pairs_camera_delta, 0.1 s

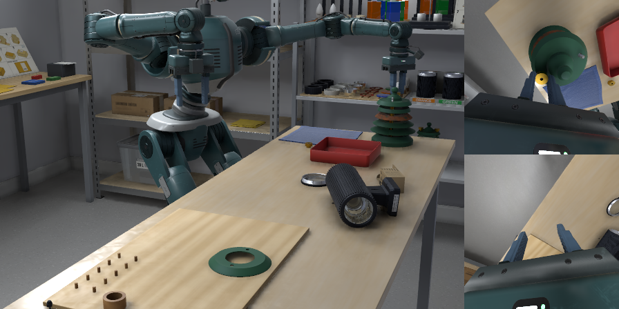R -106 -143 1672, 1 96 26, 90 -12 41, 60. L 583 -227 2232, 1 96 26, -92 11 -38, 24. Base. Camera 1311, -1 -96 -27

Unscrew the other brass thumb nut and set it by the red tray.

L: position x=+1 y=-2 z=+0 rotation rx=+0.0 ry=+27.4 rz=+7.3 grip=+15 | base forward=+0 left=+0 turn_left=+0.0
